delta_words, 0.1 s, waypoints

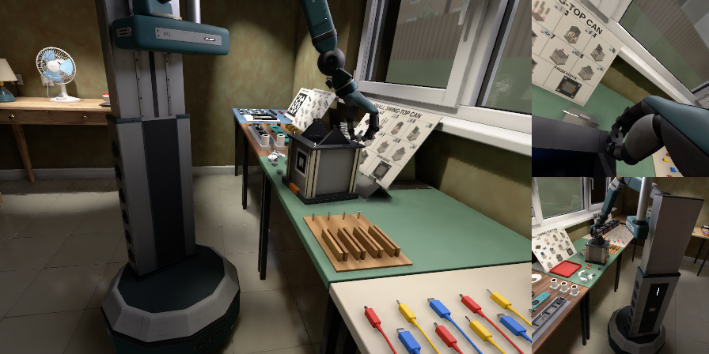R 296 182 845, 0 100 0, 99 0 -17, 18, tips 15 29 124, 24 64 125, 6 61 125. Base. Camera 1095, 2 36 93, 100 -5 0

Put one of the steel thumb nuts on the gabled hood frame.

R down 3 tipnear 1 close 15t501510498i499492498m500498499 B500500500
